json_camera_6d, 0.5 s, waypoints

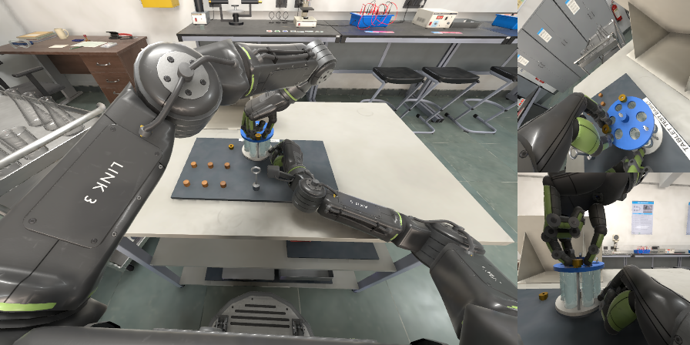R 41 -66 599, -52 -9 85, 35 -93 11, 0, tips 21 44 81, 17 51 125, 6 43 74, -10 41 66, -22 39 60. L -4 -112 523, -9 67 73, 100 5 7, 14, tips 14 -27 124, 24 -54 126, 6 -58 125, -10 -40 66, -21 -39 59. Base. Head 2 48. Camera 1275, 0 -67 -74
{"right": {"position": [0.041, -0.066, 0.599], "rotation": [-0.781, -0.357, -0.513, 0.351, -0.930, 0.114], "gripper": 0.000, "thumb": [0.021, 0.044, 0.081], "index": [0.017, 0.051, 0.125], "middle": [0.006, 0.043, 0.074], "ring": [-0.010, 0.041, 0.066], "little": [-0.022, 0.039, 0.060]}, "left": {"position": [-0.004, -0.112, 0.523], "rotation": [-0.010, -0.738, 0.674, 0.996, 0.054, 0.074], "gripper": 0.014, "thumb": [0.014, -0.027, 0.124], "index": [0.024, -0.054, 0.126], "middle": [0.006, -0.058, 0.125], "ring": [-0.010, -0.040, 0.066], "little": [-0.021, -0.039, 0.059]}, "base": [0.000, 0.000, 0.000], "head": [0.041, 0.838]}

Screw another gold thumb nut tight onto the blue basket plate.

{"right": {"position": [0.041, -0.063, 0.604], "rotation": [-0.781, -0.363, -0.508, 0.350, -0.928, 0.125], "gripper": 0.000, "thumb": [0.021, 0.045, 0.080], "index": [0.016, 0.053, 0.125], "middle": [0.006, 0.043, 0.074], "ring": [-0.010, 0.040, 0.066], "little": [-0.022, 0.039, 0.061]}, "left": {"position": [-0.002, -0.112, 0.525], "rotation": [0.100, -0.732, 0.674, 0.991, 0.135, 0.000], "gripper": 0.000, "thumb": [0.016, -0.039, 0.121], "index": [0.023, -0.050, 0.123], "middle": [0.006, -0.049, 0.122], "ring": [-0.010, -0.040, 0.062], "little": [-0.020, -0.040, 0.055]}, "base": [0.000, 0.000, 0.000], "head": [0.040, 0.838]}
